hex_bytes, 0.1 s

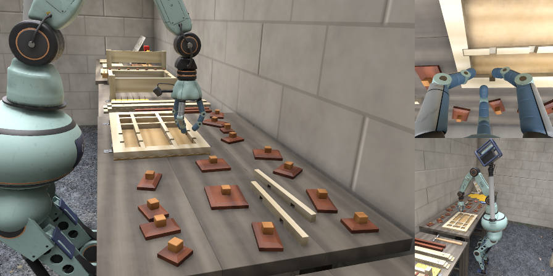R -52 316 1054, 2 100 -3, 27 2 96, 34, tips 0 -25 146, 22 13 146, -22 13 146. Base. Camera 388, 1 32 95, 100 -4 0

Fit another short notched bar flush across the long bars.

70576680C7FF8118AFC24800800800800800800800800800800800800
